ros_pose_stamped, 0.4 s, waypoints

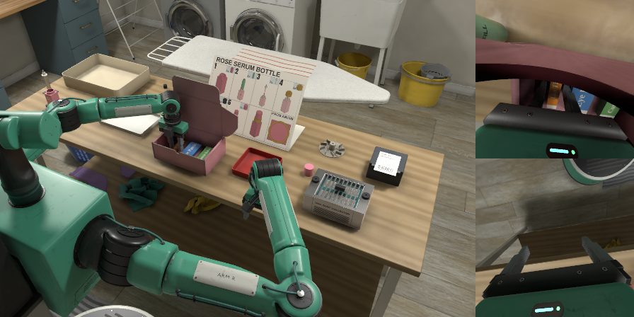R 463 -433 80, 0 0 -100, 0 100 0, 110. L 712 64 21, 0 -1 -100, 0 -100 1, 34. Base. Camera -312 -745 1045, 68 35 -65, 46 -89 -1
right_pose: {position: {x: 0.4631, y: -0.4334, z: 0.0796}, orientation: {x: 0.000, y: -1.000, z: -0.001, w: 0.001}}
right_gripper: {position: 0.1100}
left_pose: {position: {x: 0.7119, y: 0.0643, z: 0.0211}, orientation: {x: 1.000, y: 0.000, z: -0.001, w: 0.003}}
left_gripper: {position: 0.0339}
base: {forward: 0.0000, left: 0.0000, turn_left: 0.000}

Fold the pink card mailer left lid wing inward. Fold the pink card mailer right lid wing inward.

right_pose: {position: {x: 0.5062, y: -0.3919, z: 0.1158}, orientation: {x: -0.102, y: -0.995, z: -0.007, w: 0.010}}
right_gripper: {position: 0.0700}
left_pose: {position: {x: 0.7121, y: 0.0681, z: 0.0910}, orientation: {x: 1.000, y: -0.026, z: -0.002, w: 0.003}}
base: {forward: 0.0002, left: -0.0002, turn_left: 0.000}
